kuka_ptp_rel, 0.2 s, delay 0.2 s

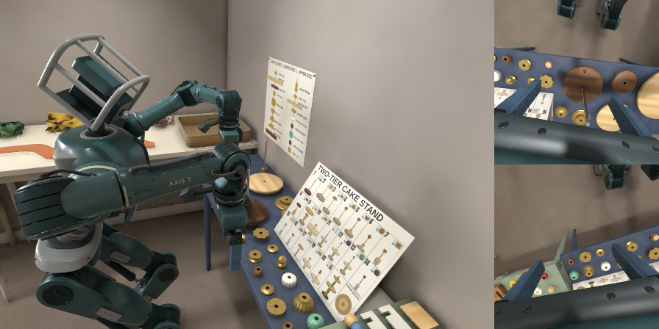R joints 8 121 4 107 123 -92 16, 340 -423 263, 0 1 -100, -1 100 1, 110. L joints 118 10 -91 84 117 -97 75, 416 -17 265, 0 0 -100, 0 100 0, 110. Torso joints 251. Base. Camera 230 -950 735, 24 86 -45, 97 -24 4

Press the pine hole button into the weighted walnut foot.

R: PTP_REL {A1 4.15, A2 -3.29, A3 -4.77, A4 0.94, A5 -2.37, A6 0.98, A7 -4.84}
